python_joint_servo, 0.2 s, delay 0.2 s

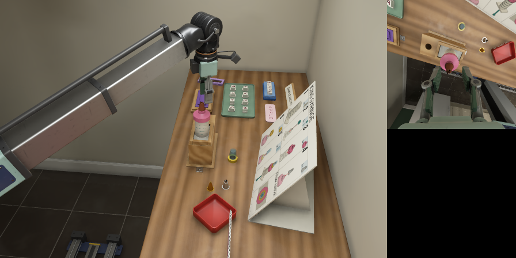R joints 45 104 227 228 0 -103 -154, 683 -625 263, 0 0 -100, -94 -34 0, 44. Torso joints 606. Camera -303 -692 895, 78 9 -62, 10 -100 -2
arm.servo_j([0.780, 1.807, 0.227, 0.228, 0.002, -1.804, -2.693])
arm.gripper.move(0.044)
torso.move(0.606)

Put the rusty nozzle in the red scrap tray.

arm.servo_j([0.767, 1.810, 0.224, 0.225, 0.004, -1.815, -2.670])
